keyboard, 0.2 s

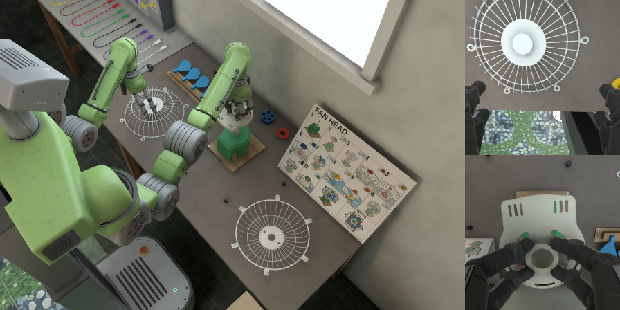R 18 1110 889, 1 100 0, -68 1 74, 18, tips 19 -17 145, 18 17 145, -18 17 145, -18 -18 145. L -354 1183 991, 0 100 0, 66 0 -75, 126, tips 18 74 147, 18 -74 147, -18 -74 147, -18 74 147. Base. Camera 1350, 0 84 54, 100 0 0

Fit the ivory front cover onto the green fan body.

R> a1 f10 x15
